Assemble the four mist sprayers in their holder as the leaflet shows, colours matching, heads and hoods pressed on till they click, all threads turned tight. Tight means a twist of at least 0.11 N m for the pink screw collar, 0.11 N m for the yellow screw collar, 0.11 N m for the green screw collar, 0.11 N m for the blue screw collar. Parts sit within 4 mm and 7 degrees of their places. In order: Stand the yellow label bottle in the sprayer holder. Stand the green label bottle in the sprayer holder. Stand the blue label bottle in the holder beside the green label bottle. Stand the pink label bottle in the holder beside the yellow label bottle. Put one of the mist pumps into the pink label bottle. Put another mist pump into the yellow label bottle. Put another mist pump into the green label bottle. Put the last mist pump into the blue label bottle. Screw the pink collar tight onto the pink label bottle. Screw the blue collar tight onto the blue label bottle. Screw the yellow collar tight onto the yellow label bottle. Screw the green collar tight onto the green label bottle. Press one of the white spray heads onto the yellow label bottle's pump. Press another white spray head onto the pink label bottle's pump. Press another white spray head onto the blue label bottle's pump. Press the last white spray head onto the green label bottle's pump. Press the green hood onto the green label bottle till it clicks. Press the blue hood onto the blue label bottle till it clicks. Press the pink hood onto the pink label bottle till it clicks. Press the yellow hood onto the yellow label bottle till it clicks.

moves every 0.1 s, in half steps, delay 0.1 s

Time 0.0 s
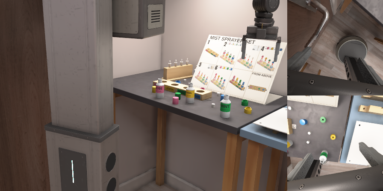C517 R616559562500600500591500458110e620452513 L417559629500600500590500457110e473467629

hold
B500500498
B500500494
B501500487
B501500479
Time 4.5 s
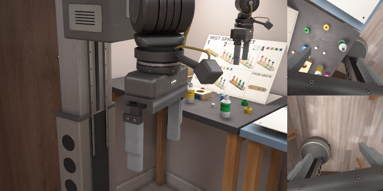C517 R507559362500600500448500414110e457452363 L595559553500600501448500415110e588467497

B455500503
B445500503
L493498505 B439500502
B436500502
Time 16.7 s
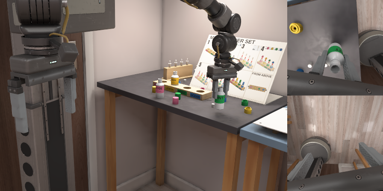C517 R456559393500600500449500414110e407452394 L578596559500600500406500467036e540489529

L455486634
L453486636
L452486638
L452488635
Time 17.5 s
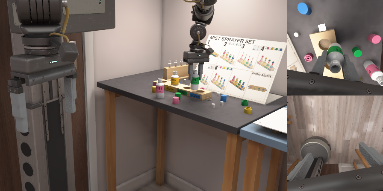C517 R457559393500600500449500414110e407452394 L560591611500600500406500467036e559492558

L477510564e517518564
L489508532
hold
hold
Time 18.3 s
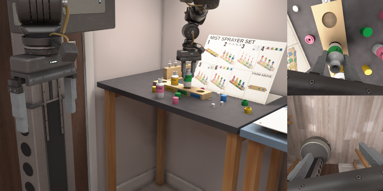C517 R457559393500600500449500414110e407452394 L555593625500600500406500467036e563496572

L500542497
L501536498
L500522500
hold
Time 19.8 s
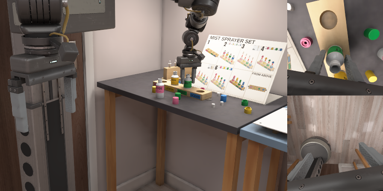C517 R457559393500600500449500414110e407452394 L556600625500600500406500467053e562502572

L500498500
L498484499
L497464500
L497436500
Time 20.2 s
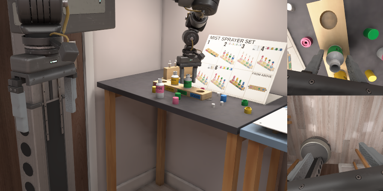C517 R457559393500600500449500414110e407452394 L556599625500600500406500467053e562502572

L500416500498500499495
L502402501498498499500e509408508
L500398506497492500500e507386516
L506390521496486499500e504376535
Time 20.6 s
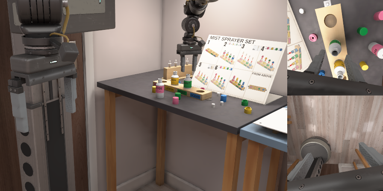C517 R457559393500600500449500414110e407452394 L556583625501600500406501466048e563489572

L513384540494482498500e500384550
L521394568494478498500e494386581
L532410592491474498500e489394609
L539438612491472498500e488426629
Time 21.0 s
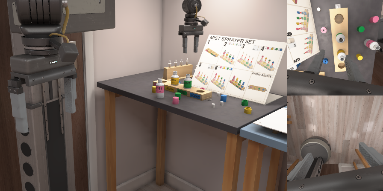C517 R457559393500600500449500414110e407452394 L559562634503600496411501454048e564466581

L543464625493472496500e488462636
L545488630492472494500e486490637
L547504634492470494500
L545522627492470494500
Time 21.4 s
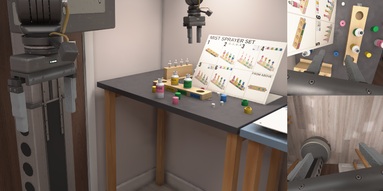C517 R457559393500600500449500414110e407452394 L567555658506599491421500438048e561456607

L545540624495470493500
L541564613496472492500
L537586599496474492500
L529604574496476492500
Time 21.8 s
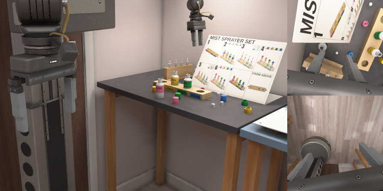C517 R456559393500600500449500414110e407452394 L575564681511599489434499425048e555463633

L521614549496480492500
L514602527498484493500e478578547
L507574514e488558527
L503542503501494498500e496534507
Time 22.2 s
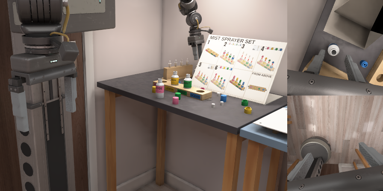C517 R457558393500600500449500414110e407452394 L578584690516598488444499417048e548478650

L501518498501498498500
hold
hold
hold
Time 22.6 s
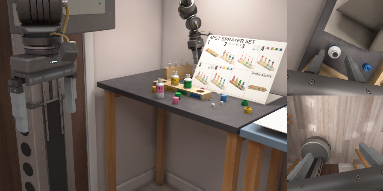C517 R457559393500600500449500414110e407452394 L579587690517598489445500416048e547483651

L498528499
L500554497
L498568499
L502562501500500500460e488556511
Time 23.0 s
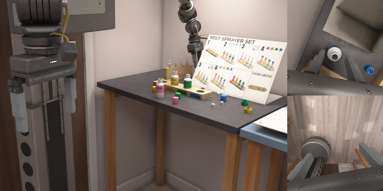C517 R457559393500600500449500414110e407452394 L579594690517598489445500416048e547486652

L500540503500500500460
L500516500498500499460
hold
L500498497500500500463
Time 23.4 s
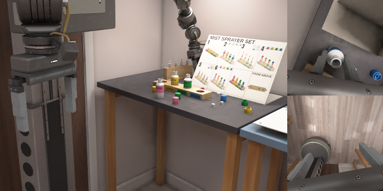C517 R457559393500600500449500414110e407452394 L579601690517598488445500416036e545494654

hold
L500496500
L500476500
L494450495
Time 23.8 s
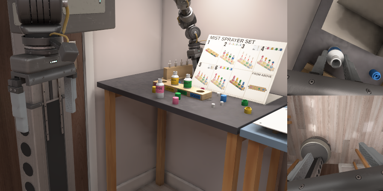C517 R457559393500600500449500414110e407452394 L579600690517598488445500416036e545493654

L473420480
L448404462
L427416447
L419444437
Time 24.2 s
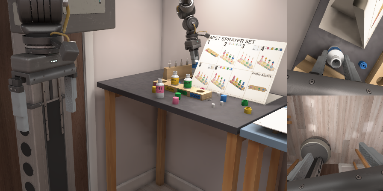C517 R457559393500600500449500414110e407452394 L573585685518598489445500416036e550481647

L431472436499506502500
L452484436499516502500
L470486415499536502500e531492432
L480480384500558500500
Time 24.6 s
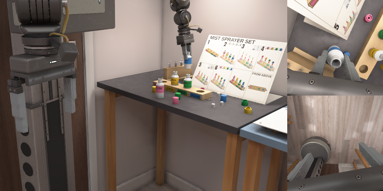C517 R456559393500600500449500414110e407452394 L561579673517598488440500420036e556473636

L495474360500578500500
L508472350500590500500
L522476346499600502500e524472369
L530484350499602502500e514470368
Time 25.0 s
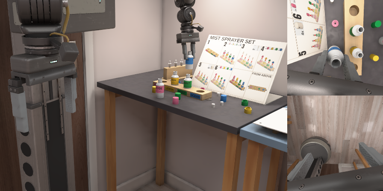C517 R457559393500600500449500414110e407452394 L561574647509598482408501460036e563471616

L533498355499602502500e507486367
L531518364500596500500
L527554384500586500500e502556376
L521580410500574500500e500584403
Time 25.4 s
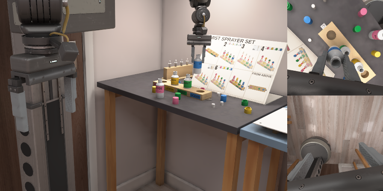C517 R457559393500600500449500414110e407452394 L567575620495598480403500525036e565468590

L511584447500552500500
L505568475498530499500
L501538496498512499500
L499516502
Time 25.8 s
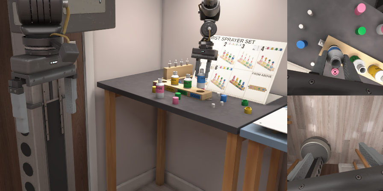C517 R457559393500600500449500414110e407452394 L569590610489598482416500554036e565483577

hold
hold
hold
hold
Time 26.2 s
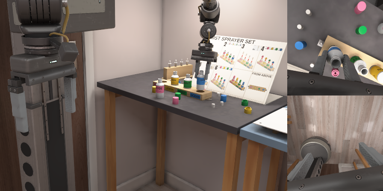C517 R457559393500600500449500414110e407452394 L569591610489598482416500555036e565484577

hold
L500498503
hold
hold
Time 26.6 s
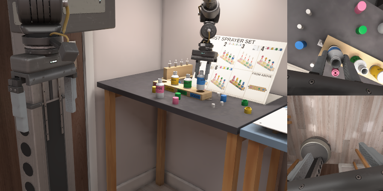C517 R457559393500600500449500414110e407452394 L569591611489598482416500555036e565484577

hold
hold
L500520500
L500538500
L500546500
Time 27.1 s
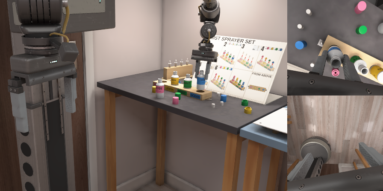C517 R457559393500600500449500414110e407452394 L569591611489598482416500555036e565485578

L502538501
L502524501
hold
hold
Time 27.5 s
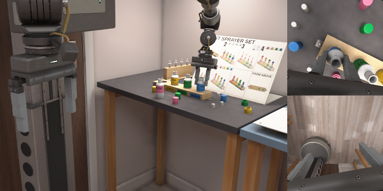C517 R457559393500600500449500414110e407452394 L569599611488598482416500555036e565491579

hold
L500502500
L502500501
hold
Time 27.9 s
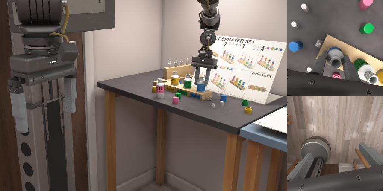C517 R457559393500600500449500414110e407452394 L569599611489598482416500555036e565491579

hold
hold
L500502500500500500512
hold
hold
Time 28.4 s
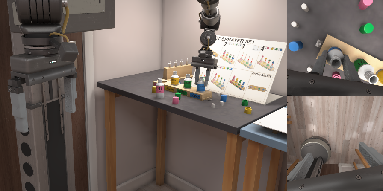C517 R456559393500600500449500414110e407452394 L569599611488598482416500555038e565491579

L500500500
hold
L500484500
L498466499
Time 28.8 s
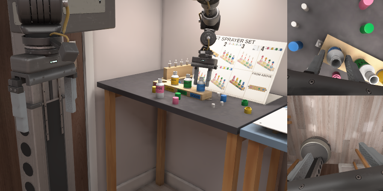C517 R457559393500600500449500414110e407452394 L569599611488598482416500555048e565491579

L498446499
L497438500
L492438501504490498500
L483444499505472497500
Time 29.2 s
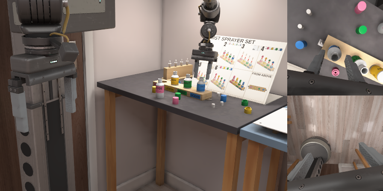C517 R457559393500600500449500414110e407452394 L569589611489598482416500554048e565484577

L459458496511446496500
L434470497517422496500
L416484497521406497500
L412494499523400501500
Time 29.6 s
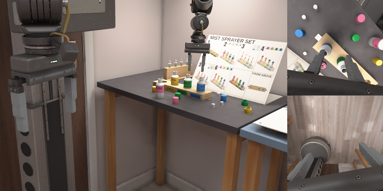C517 R457559393500600500449500414110e407452394 L560581610498599488402500518048e563476572

L413502497523398504500
L415508499524396509500
L410510498521396512500
L408512498518398515500e485536459
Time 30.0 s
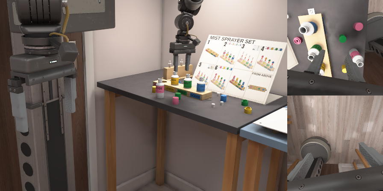C517 R457559393500600500449500414110e407452394 L543582610498600503413500451048e560477561

L405516495516402519500e491538474
Re500502500 L407520495511412517500e496542489
L423522495508434515500e500542500
L449522496505460510500
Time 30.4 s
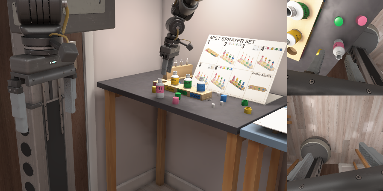C517 R456559393500600500449500414110e407452394 L526585609484598508457500410048e558485555

L474518497500482506500
hold
hold
L500500500500500500500
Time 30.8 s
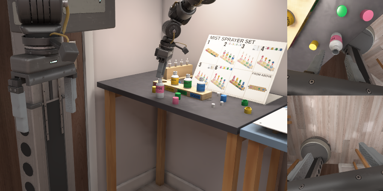C517 R457559393500600500449500414110e407452393 L521587608480598506469500405048e558490556

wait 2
L502526501
L502552501
L500568503
L500562500500500500460e482570490
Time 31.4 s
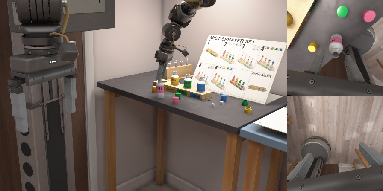C517 R456559393500600500449500414110e407452393 L521592609480598506469500405048e557495555

L500542500501500498460
L498518499500500500460
L500502500500500500460
L499496502
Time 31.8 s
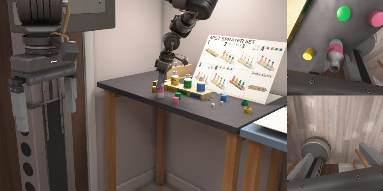C517 R457559393500600500449500414110e407452393 L521600609480598507469500405037e555504553

L502476507
L505454519
L509444557
L513446600
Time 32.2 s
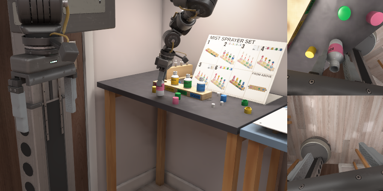C517 R457559393500600500449500414110e407452393 L521596610480598507469500405037e556501555

L517462632
L521480646
L523494647
L520500637501500498500
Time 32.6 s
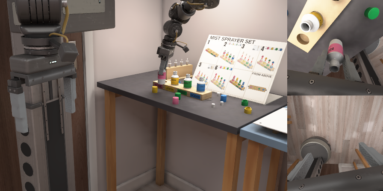C517 R457559393500600500449500414110e407452393 L524589632480598506469500405037e564495579

L515508607
L509514570
L506512534
hold
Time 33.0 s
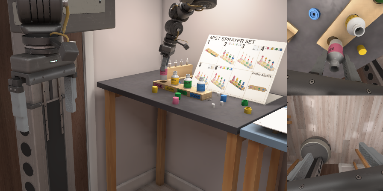C517 R457559393500600500449500414110e407452393 L527590653480598506469500405037e565497599

hold
hold
hold
hold
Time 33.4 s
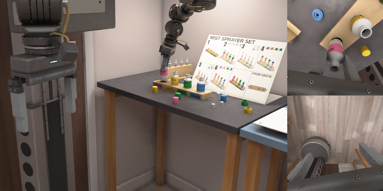C517 R457559393500600500449500414110e407452393 L528591655480598507469500405037e565498600

L500502500
hold
hold
L498500499
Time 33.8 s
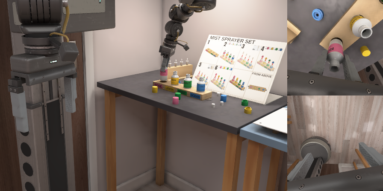C517 R457559393500600500449500414110e407452393 L528591655480598507469500405037e565498600

hold
hold
hold
L500516500
L500532500
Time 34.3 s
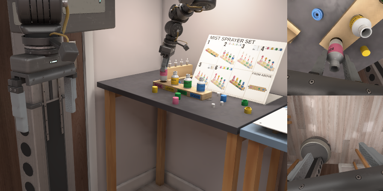C517 R457559393500600500449500414110e407452393 L528591655480598507469500405037e565498600

L500542500
L499536502
L500522500
hold
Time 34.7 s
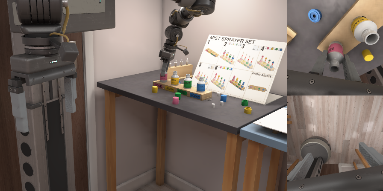C517 R457559393500600500449500414110e407452393 L528598655480598507469500405037e564503600

hold
L500502500498500499511
hold
hold
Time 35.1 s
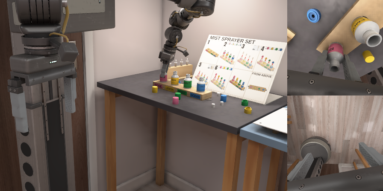C517 R456559393500600500449500414110e407452393 L527598654480598507469500405037e564504600

hold
L500496500
L500474500
L500448500
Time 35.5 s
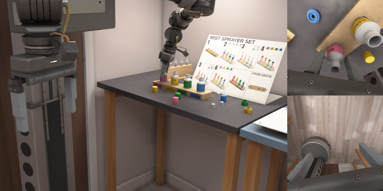C517 R457559393500600500449500414110e407452393 L528599655481598506469500405048e564504601

L502420504
L502408513500500497472
L511422543496500492500
L521448578495500488500
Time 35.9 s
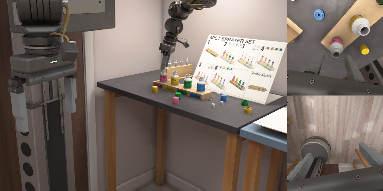C517 R457559393500600500449500414110e407452393 L528585655481598506469500405048e566494601

L531476612494500485500
L537494633494500482500
L538504642495500481500
L535506632494500482500
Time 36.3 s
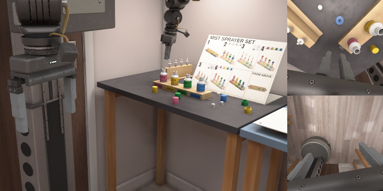C517 R457559393500600500449500414110e407452393 L533579674490599503469500405020e563486621

L525514597496500486500
L517522561498500490500
L509520526
L505510510
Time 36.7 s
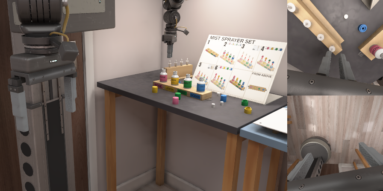C517 R456558393500600500449500414110e407452393 L538581694499600499469499405020e554486641

hold
hold
hold
L498514499
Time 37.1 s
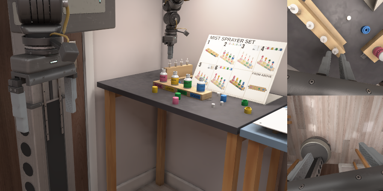C517 R457559393500600500449500414110e407452393 L539582695500600499469500405020e553486643

L498526499
L500534500
L502530501502498501480
L500520500
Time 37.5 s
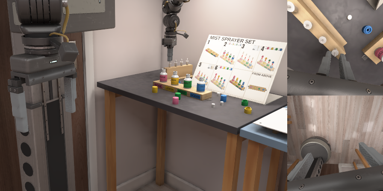C517 R457559393500600500449500414110e407452393 L539586695500600499469500405020e553488643

hold
hold
hold
hold
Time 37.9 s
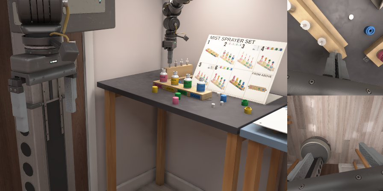C517 R457559393500600500449500414110e407452393 L539589695500600500469500405004e552489644

L500496500
L500480500
L500458500
L500430500
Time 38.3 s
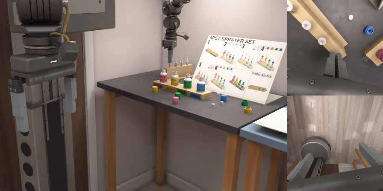C517 R457559393500600500449500414110e407452393 L539587695499600500469500405004e553489643

Re500500500 L501414498e505440491
L498416496e501426493
L496426489498502499500e499428492
L490440465e510442469
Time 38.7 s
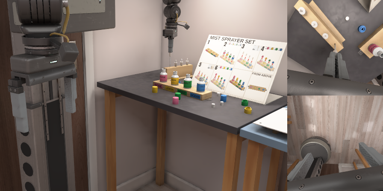C517 R457559393500600500449500414110e407452393 L539572694500600500469500405004e554479641

L482446438e517442452
L475450406e525440427
L470452386
L465460374
